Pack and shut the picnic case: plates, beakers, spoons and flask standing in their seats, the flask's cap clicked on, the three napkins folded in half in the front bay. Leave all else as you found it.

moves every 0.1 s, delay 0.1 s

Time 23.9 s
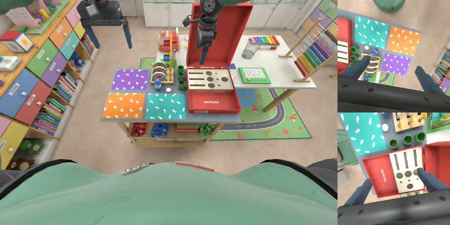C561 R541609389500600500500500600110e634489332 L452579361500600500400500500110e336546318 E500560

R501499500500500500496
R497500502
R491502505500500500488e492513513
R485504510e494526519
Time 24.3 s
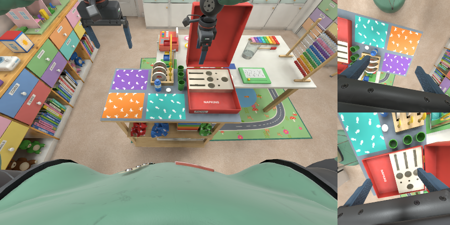C561 R540609390500600500501500600108e633489333 L452579361500600500400500500110e336546318 E500560

R480507515500500500487e495539525
R475509519e495551529
R479508516501500501500e495546524
R490504507e497526513
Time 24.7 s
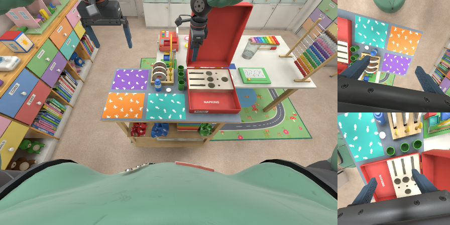C561 R532612396500600500501500600085e632502341 L452579361500600500400500500110e336546318 E500560

R498499500
hold
hold
R505497496
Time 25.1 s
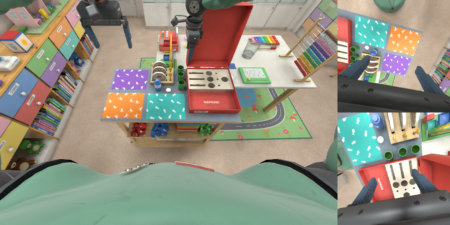C561 R529613398500600500501500600085e632508343 L452579361500600500400500500110e336546317 E500560

R511497493500500500496
R519495488
R525493483500500500491
R530492478e520493482
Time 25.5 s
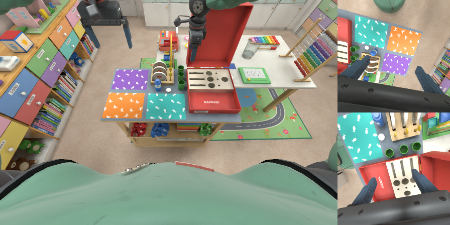C561 R533612395500600500501500600085e636507340 L452579361500600500400500500110e336546318 E500560

R535491475500500500487e521485477
R538489474
R539489473499500500483
R538491473
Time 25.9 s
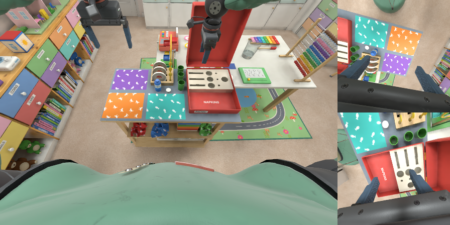C561 R547609386499600501501499600072e648501328 L452579361500600500400500500110e336546318 E500560

R539491474500500500496e524490468
R538490474e522489467
R538489473500500499495e526499466
R537490473e529510466
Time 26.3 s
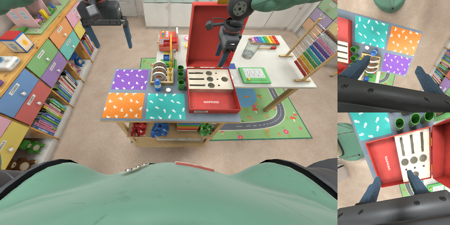C561 R563605375499600501500499600063e661498312 L452579361500600500400500500110e336546318 E500560

R538490473499500499496e530514464
R539490473
R537490474500500500495
R537490474
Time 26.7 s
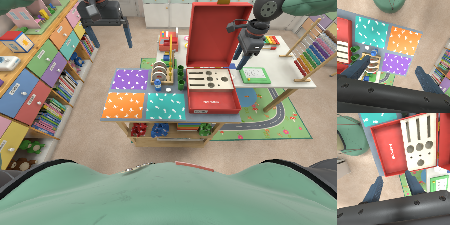C561 R579602364500600500500500600054e675503293 L452579362500600500400500500110e336546318 E500560

R537490473499501499496e528528457
R537490473
R538490473500500499495
R537489474
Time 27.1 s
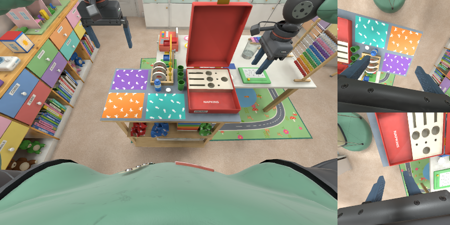C561 R595598353499600500501500600045e689516272 L452579362500600500400500500110e335546319 E500560

R536490474500500499496
R536490474
R535490474499500499497
R530491478
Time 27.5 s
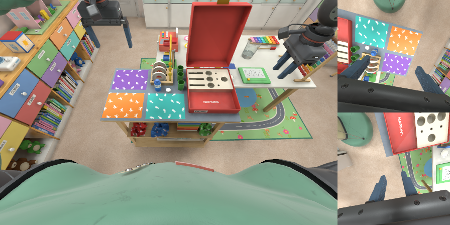C561 R610594343499600501501499600036e697541250 L452579362500600500400500500110e335546319 E500560

R525492482
R518494487
R511495491
R505497495
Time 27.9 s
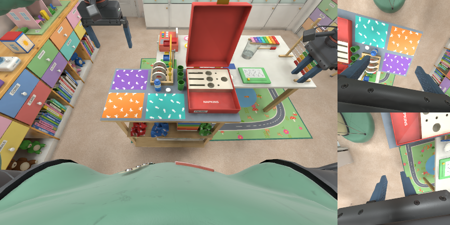C561 R621592336499600500501500600033e697564239 L451579362500600500400500500110e335546319 E500560

hold
hold
hold
hold
hold
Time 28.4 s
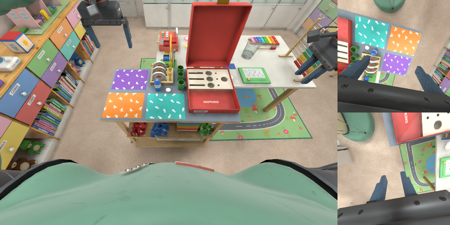C561 R623591335500600500501500600033e697566237 L451579362500600500400500500110e335546319 E500560

R498497499
hold
hold
hold
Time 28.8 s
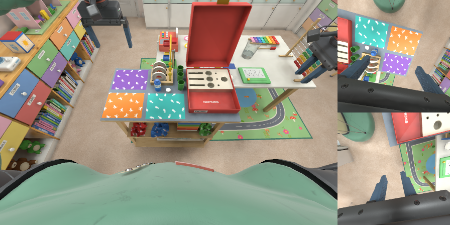C561 R623591335500600500501500600033e697565238 L451579362500600500400500500110e335546319 E500560

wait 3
R499499499500501501500
R499500499
R500501499500501501500
R499501500
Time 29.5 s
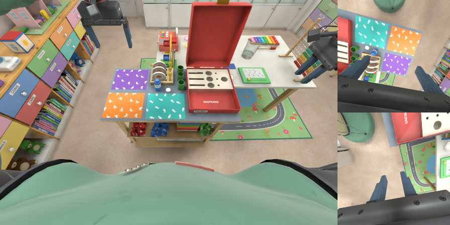C561 R623591335499600500502500600033e697566237 L451579362500600500400500500110e335546319 E500560

R499501500500501501500
R499501500500501502500
R499503500500502502500
R499503501500502502500e500502503
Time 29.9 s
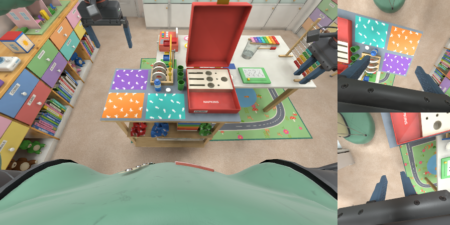C561 R623593335497600500503501600033e697567237 L451579362500600500400500500110e335546319 E500560

R498503501500502502500e500504504
R498504502501502503500e499504503
R498505502500502503500e500502502
R498505502500503503500e499502504
